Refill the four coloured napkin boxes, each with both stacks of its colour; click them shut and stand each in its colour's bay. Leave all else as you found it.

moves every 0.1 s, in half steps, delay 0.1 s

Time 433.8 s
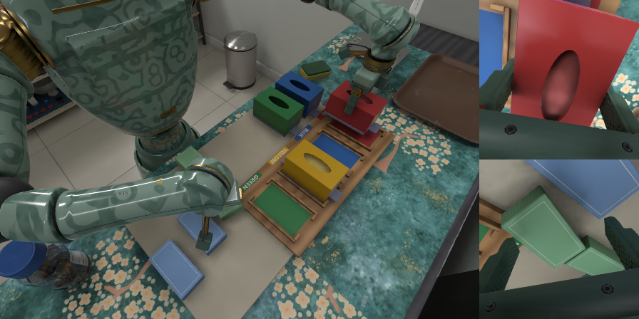C556 R482633310495595531401500484094e413577282 L583626383501600500569500572082e547570446

L500498498
L515502483
L528506470
L528510472
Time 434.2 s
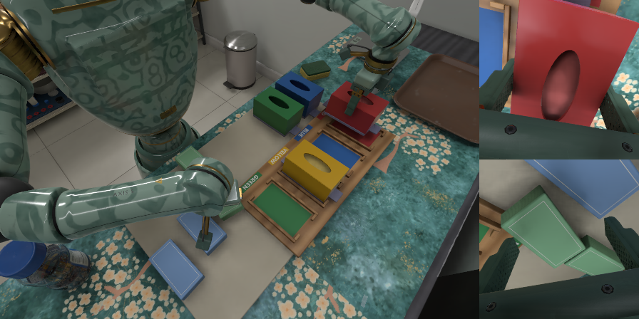C556 R482633310495595531401500484094e413577282 L584626381500600500569500572082e548571444

L519512481
L509516493
L502518498
L500520498
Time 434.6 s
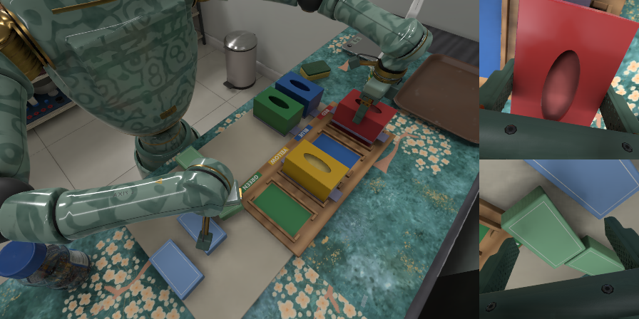C556 R482633310495595531401500484094e413577282 L589630377500600500569500572082e547572436

L500518500
L498510502
hold
hold
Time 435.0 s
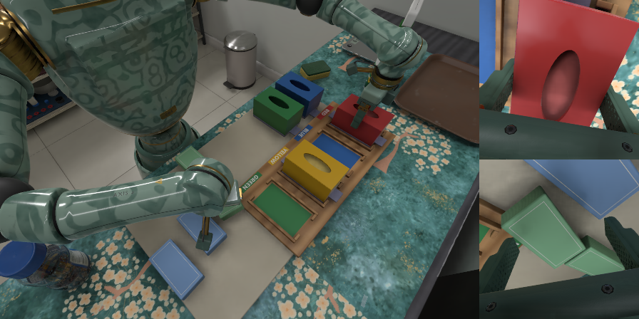C556 R482633310495595531401500484094e413577282 L589634377500600500569500572082e547574436

L500498500
hold
L500498500500500500514
hold
